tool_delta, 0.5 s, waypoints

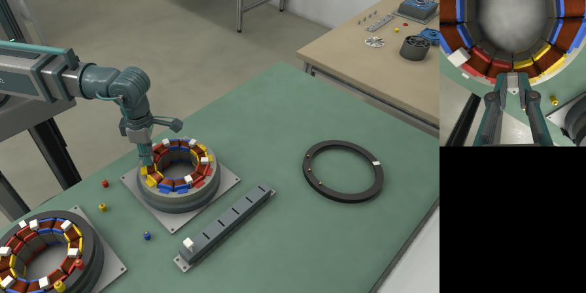R -202 667 595, 0 100 0, -3 0 -100, 16. Base. Camera 767, -1 73 69, 100 1 0

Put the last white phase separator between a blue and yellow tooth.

R500501485500500500513 B500500500
